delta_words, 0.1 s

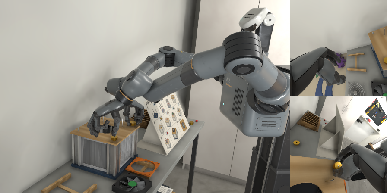R -29 503 1223, 0 100 0, 80 0 60, 24, tips 17 25 124, 25 65 125, 6 67 124, -13 40 67. L -118 413 897, 0 100 0, 100 0 9, 44, tips 17 -16 124, 26 -77 125, 6 -77 124, -13 -40 67. Base. Camera 697, 2 29 96, 100 -6 0

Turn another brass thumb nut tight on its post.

R right 0 cw 27 close 17t501513497i500494498m500496498r500500497 L right 0 open 1t500501500i500500500m500500500r500500500 B500500500
